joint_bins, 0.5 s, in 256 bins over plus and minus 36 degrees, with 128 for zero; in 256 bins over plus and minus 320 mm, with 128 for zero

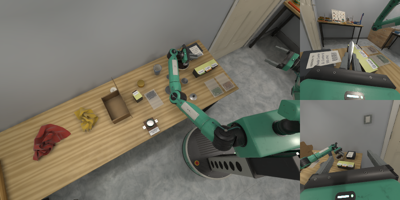R joints 41 46 -2 144 -118 74 26, 488 -209 407, 81 56 -17, 58 -82 3, 110. L joints 62 21 -43 45 -57 89 -86, 748 123 131, -15 -96 -23, -99 16 0, 13. Torso joints 559. Base. Camera 59 663 1221, 34 -7 -94, -22 -98 0

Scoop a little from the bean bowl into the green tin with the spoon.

128 128 128 128 128 128 128 255 138 136 100 142 90 119 139 0 128 128 128 128
